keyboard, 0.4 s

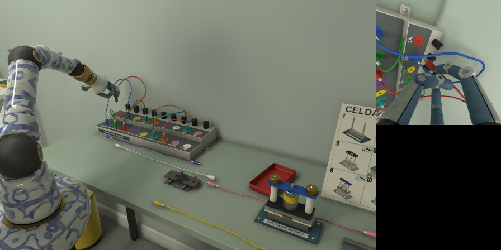R -366 461 1403, 49 68 54, 46 -73 50, 9, tips 0 21 120, 8 -3 140, -8 -2 140. Base. Camera 626, -2 41 91, 100 5 0

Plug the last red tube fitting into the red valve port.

> a4 f23 w17 i2 e1 l2 z2
